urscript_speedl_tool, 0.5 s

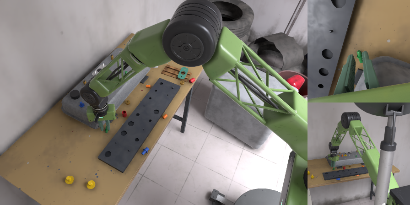R -215 896 577, 1 100 -8, -100 0 -10, 17. Camera 933, 0 77 63, 100 0 0

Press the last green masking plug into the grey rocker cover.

speedl(in_tool([-0.001, 0.000, 0.049, 0.00, 0.00, 0.02]), a=5)
rq_move(212)
